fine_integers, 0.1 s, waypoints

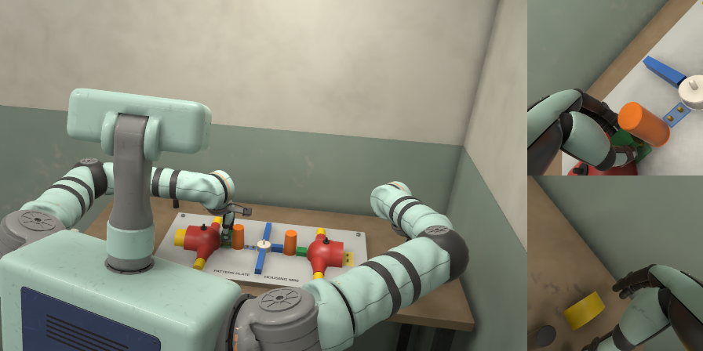R 644 -380 60, 0 0 -100, 38 -93 0, 73, tips 13 -4 105, 18 82 106, 3 82 105. L 563 95 56, 0 0 -100, -96 -29 0, 20, tips 14 -21 105, 18 -53 105, 4 -54 105. Base. Camera -382 -383 760, 83 33 -45, 39 -92 4
64406,-38036,5991,-30808,-6056,19,7289,1269,-383,10464,1808,8173,10566,317,8160,10543,56263,9509,5591,25252,-18647,-32,1984,1368,-2087,10463,1831,-5303,10546,399,-5357,10489,0,0,0

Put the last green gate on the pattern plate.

64833,-38460,5773,-31036,-4809,1,7240,1252,-384,10462,1805,8192,10562,313,8180,10543,56267,9555,5657,25185,-18714,-54,530,1393,-3684,10014,1704,-4391,10247,409,-4815,10265,0,-12,-1
